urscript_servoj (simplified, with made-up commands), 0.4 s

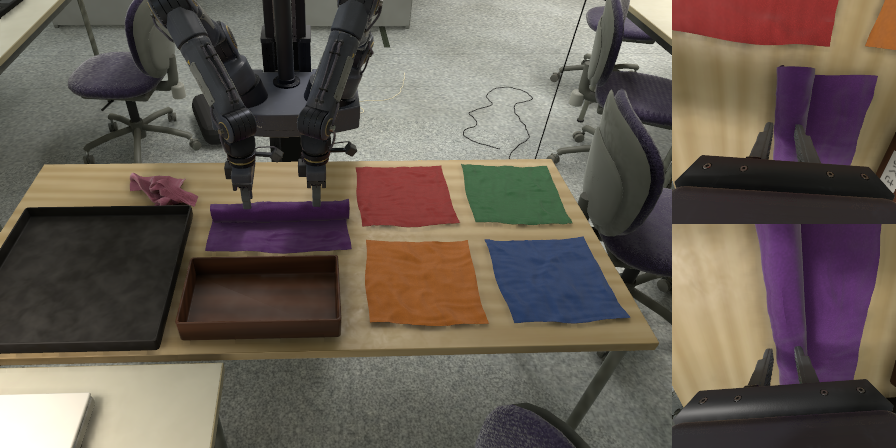R joints -10 52 5 91 -33 47 -52, 504 -89 57, 0 0 -100, 100 0 0, 30. L joints -18 51 -6 92 -21 44 -60, 500 90 58, 0 0 -100, 100 0 0, 30. Torso joints 471. Base. Camera 1567 88 927, -74 4 -67, 4 100 1
right: servoj([-0.1724, 0.9067, 0.0899, 1.5851, -0.5728, 0.8256, -0.9048])
right: rq_move(186)
left: servoj([-0.3067, 0.8960, -0.1085, 1.6047, -0.3675, 0.7617, -1.0546])
left: rq_move(186)
set_torso([0.471])
set_base([0.000, 0.000, 0.0000])

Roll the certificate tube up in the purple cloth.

right: servoj([-0.1561, 0.9568, 0.0986, 1.4806, -0.5634, 0.8704, -0.9460])
left: servoj([-0.2794, 0.9470, -0.0959, 1.4988, -0.3614, 0.8090, -1.0875])
set_base([0.000, 0.000, 0.0001])
